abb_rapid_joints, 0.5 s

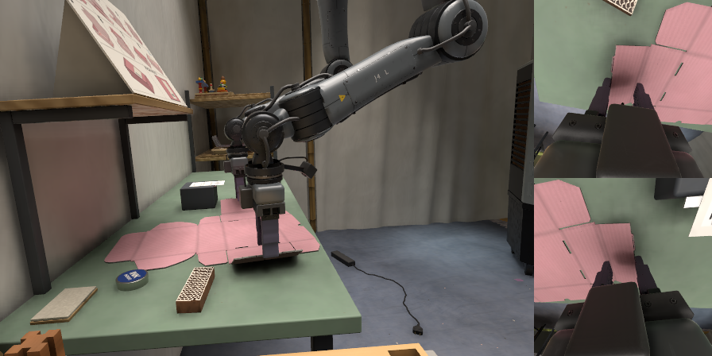R joints -9 -3 1 80 -4 -72 0, 348 -214 48, -1 7 -100, 5 -100 -7, 43. L joints -13 -2 0 84 -6 -70 8, 327 212 48, 0 -7 -100, 6 -100 7, 43. Torso joints 659. Base. Camera 396 766 268, -13 -98 -17, -99 14 -6
T_ROB_R: MoveAbsJ [-8.9,-2.8,1.4,80.1,-4.3,-71.5,-0.4], vmax, fine, tool0;
T_ROB_R: g_MoveTo 42.7;
T_ROB_L: MoveAbsJ [-12.8,-1.9,0.4,83.5,-6.5,-70.4,8.5], vmax, fine, tool0;
T_ROB_L: g_MoveTo 43.4;
Set_torso [658.9];
Set_base [0.0,0.0,0.0];

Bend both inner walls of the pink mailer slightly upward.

T_ROB_R: MoveAbsJ [-10.6,-4.2,-2.4,84.9,-2.7,-74.8,1.2], vmax, fine, tool0;
T_ROB_R: g_MoveTo 39.7;
T_ROB_L: MoveAbsJ [-14.0,-3.2,-3.2,88.1,-5.0,-73.5,10.0], vmax, fine, tool0;
T_ROB_L: g_MoveTo 40.3;
Set_base [-0.1,0.1,0.0];
